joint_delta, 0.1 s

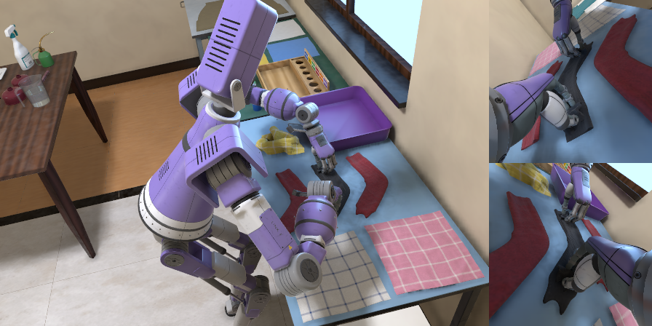R joints 56 48 -60 127 38 -59 15, 375 -62 781, 0 -1 -100, 60 80 -1, 19, tips 15 30 124, 21 63 125, 4 63 125, -12 64 122. L joints 58 56 -51 112 75 -53 -35, 423 148 782, 5 1 -100, -28 96 -1, 19, tips 15 -29 124, 21 -63 125, 4 -63 125, -12 -63 122. Torso joints 404. Base. Camera 80 -982 1876, 3 75 -66, 98 -16 -13

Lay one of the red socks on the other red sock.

R498502500502499500501505t500498500i500503500m500503500r500503500 L499502501501502501498505t500502500i500496500m500496500r500495500
